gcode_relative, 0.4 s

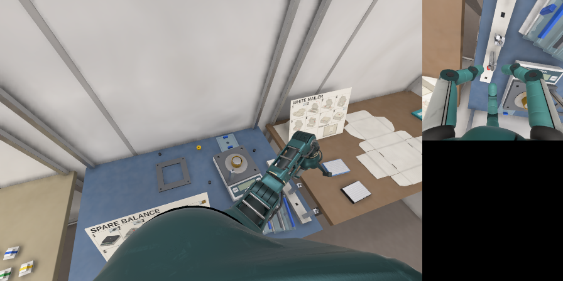R 305 -502 175, 0 0 -100, 27 96 0, 39, tips 0 -28 152, 24 14 152, -24 14 152. Base. Camera 100 -22 875, 56 -18 -81, -30 -95 0

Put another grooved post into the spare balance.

G91 G1 X0.9 Y0.5 Z-32.2 A0.0 B0.0 C0.0 S38.6
